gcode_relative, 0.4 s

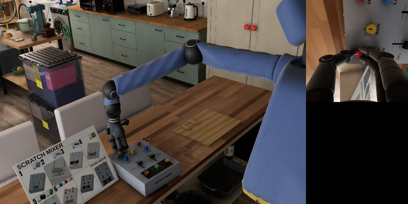R 858 155 101, -3 0 -100, -99 15 3, 10, tips 0 -17 176, 15 15 177, -15 16 178. Base. Camera -265 1044 1087, 62 -64 -45, -73 -68 -5

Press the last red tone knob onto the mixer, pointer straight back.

G91 G1 X0.3 Y-0.1 Z7.9 A0.9 B-1.5 C0.0 S61.5
M100 (thumb) 0.0 -29.0 0.0
M100 (index) 0.0 31.1 0.2
M100 (middle) 0.0 31.3 -0.9
